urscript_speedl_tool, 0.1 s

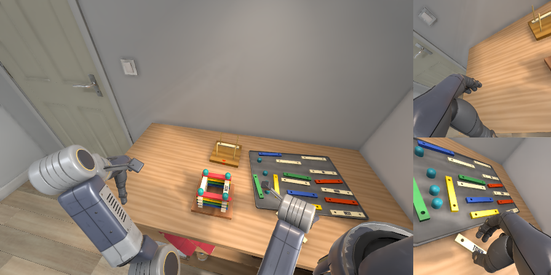R 300 585 251, 0 100 0, 83 0 55, 24, tips 15 27 124, 24 66 125, 7 66 125, -10 40 66, -22 39 59. L -243 423 290, 0 100 0, 13 0 -99, 96, tips 15 12 123, 21 -106 124, 4 -106 125, -13 -107 122, -28 -104 102. Base. Camera 626, 0 64 77, 100 0 0

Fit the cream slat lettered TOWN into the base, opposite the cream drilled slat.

speedl(in_tool([0.000, 0.006, 0.002, 0.00, 0.00, 0.00]), a=5) # right
rq_move(193) # right
set_thumb([0.000, 0.000, 0.000]) # right
set_index([0.000, 0.000, 0.000]) # right
set_middle([0.000, 0.000, 0.000]) # right
set_ring([0.000, 0.000, 0.000]) # right
set_little([0.000, 0.000, 0.000]) # right
speedl(in_tool([0.000, 0.000, 0.000, 0.00, 0.00, 0.00]), a=5) # left
rq_move(0) # left
set_thumb([0.000, 0.000, 0.000]) # left
set_index([0.000, 0.000, 0.000]) # left
set_middle([0.000, 0.000, 0.000]) # left
set_ring([0.000, 0.000, 0.000]) # left
set_little([0.000, 0.000, 0.000]) # left
set_base([0.000, 0.000, 0.00])
